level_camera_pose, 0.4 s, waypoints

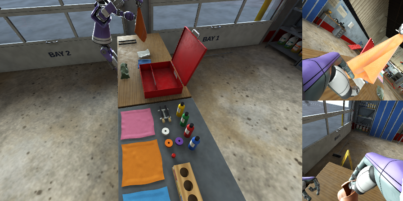R -151 427 1805, -16 92 36, 97 9 21, 0, tips 13 42 123, 17 53 124, 7 45 62, -10 43 56. L -210 674 1971, -35 20 -92, -94 0 35, 12, tips 15 -28 124, 15 -66 125, 6 -43 74, -10 -40 66. Base. Camera 1734, -1 76 64, 100 2 0
R462607701484592536597509521000t500500500i500500500m500500500r500500500 L448669743465520408406500535012t500500500i500500500m500500500r500500500 B500500500

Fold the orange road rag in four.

R462607701487599510596510525000t505515494i503485494r500499500 Lm499500500
